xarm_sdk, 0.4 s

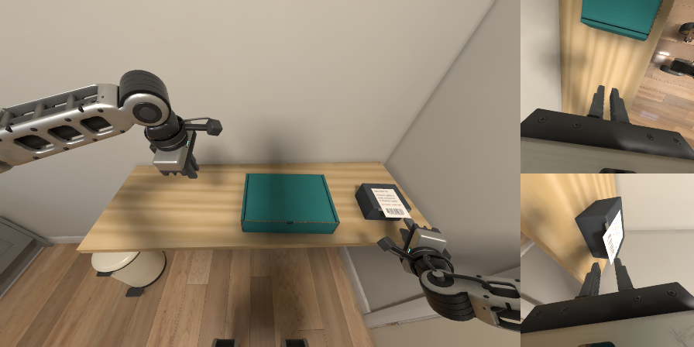R 363 -419 90, 83 -40 -39, 42 -3 91, 26. L 437 170 242, 26 0 -97, -97 0 -26, 12. Base. Head 0 45. Camera 121 0 548, 71 0 -71, 0 -100 0
right.set_servo_cartesian([362.9, -418.9, 89.9, 113.5, 8.3, 68.0])
right.set_gripper_position(199)
left.set_servo_cartesian([437.1, 170.1, 242.1, -164.9, 0.0, -90.1])
left.set_gripper_position(91)
base.move(0.0, 0.0, 0.0)
head.move(0.0, 45.0)

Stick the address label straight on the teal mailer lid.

right.set_servo_cartesian([372.1, -418.9, 88.9, 113.5, 8.3, 68.1])
left.set_servo_cartesian([437.1, 170.1, 242.0, -164.9, 0.0, -90.1])
base.move(0.1, 0.0, 0.0)
head.move(0.1, 44.9)
